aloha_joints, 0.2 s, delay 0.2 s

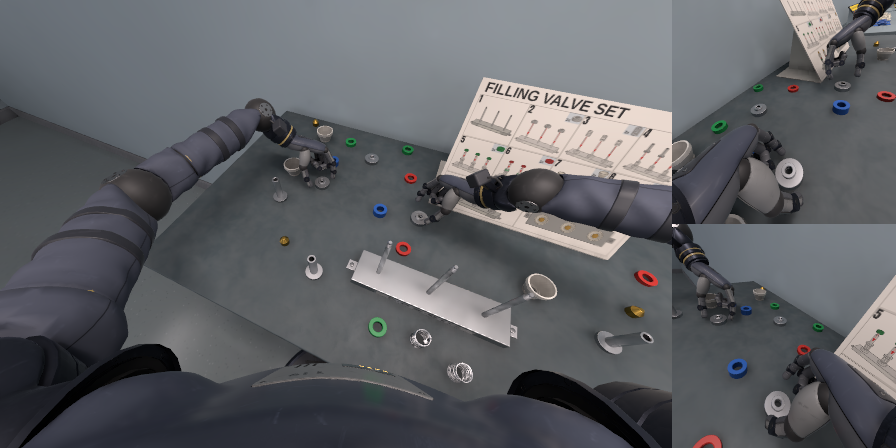R joints 104 69 -124 121 66 -26 63, 484 -195 46, -8 44 -89, 99 17 0, 36, tips 15 11 124, 15 82 125, 6 43 74, -10 40 66, -22 39 60. L joints 69 27 -70 60 110 -69 -29, 597 74 21, -39 -23 -89, -50 87 0, 37, tips 15 -11 125, 15 -82 125, 6 -44 74, -10 -40 66, -22 -39 60. Torso joints 685. Base. Camera 121 4 504, 55 3 -83, 6 -100 0
[1.203, 0.465, -1.229, 1.047, 1.921, -1.204, -0.508, 0.39, 0.015, -0.011, 0.125, 0.015, -0.082, 0.125, 0.006, -0.044, 0.074, -0.010, -0.040, 0.066, -0.022, -0.039, 0.060, 1.810, 1.201, -2.165, 2.104, 1.155, -0.460, 1.102, 0.38, 0.015, 0.011, 0.124, 0.015, 0.082, 0.125, 0.006, 0.043, 0.074, -0.010, 0.040, 0.066, -0.022, 0.039, 0.060, 0.685, 0.000, 0.000, 0.000]

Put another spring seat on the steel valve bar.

[1.187, 0.459, -1.227, 1.034, 1.917, -1.196, -0.523, 0.38, 0.015, -0.011, 0.125, 0.015, -0.081, 0.125, 0.006, -0.044, 0.074, -0.010, -0.040, 0.066, -0.021, -0.039, 0.060, 1.810, 1.200, -2.165, 2.103, 1.157, -0.459, 1.101, 0.38, 0.015, 0.012, 0.124, 0.015, 0.082, 0.125, 0.006, 0.043, 0.074, -0.010, 0.041, 0.066, -0.021, 0.039, 0.060, 0.685, 0.000, 0.000, 0.000]
